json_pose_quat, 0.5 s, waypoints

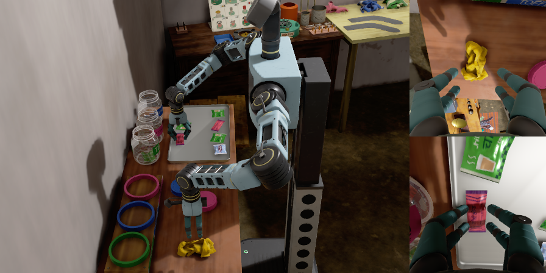R 438 -271 28, -1 0 -100, -100 -7 1, 31, tips 19 -23 131, 19 24 131, -19 24 131, -19 -24 131. L 334 383 116, 0 0 -100, 6 -100 0, 66, tips 19 41 131, 19 -41 131, -19 -41 131, -19 41 131. Base. Camera 204 1459 1272, 6 -81 -59, -100 -3 -6
{"right": {"position": [0.438, -0.271, 0.028], "rotation": [0.003, 0.731, -0.683, -0.003], "gripper": 0.031, "thumb": [0.019, -0.023, 0.131], "index": [0.019, 0.024, 0.131], "middle": [-0.019, 0.024, 0.131], "ring": [-0.019, -0.024, 0.131]}, "left": {"position": [0.334, 0.383, 0.116], "rotation": [0.002, -1.000, -0.031, 0.000], "gripper": 0.066, "thumb": [0.019, 0.041, 0.131], "index": [0.019, -0.041, 0.131], "middle": [-0.019, -0.041, 0.131], "ring": [-0.019, 0.041, 0.131]}, "base": [0.000, 0.000, 0.000]}

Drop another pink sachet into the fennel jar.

{"right": {"position": [0.438, -0.271, 0.017], "rotation": [0.001, 0.730, -0.683, -0.001], "gripper": 0.027, "thumb": [0.019, -0.017, 0.131], "index": [0.019, 0.018, 0.131], "middle": [-0.019, 0.017, 0.131], "ring": [-0.019, -0.018, 0.131]}, "left": {"gripper": 0.067, "middle": [-0.019, -0.042, 0.131]}}
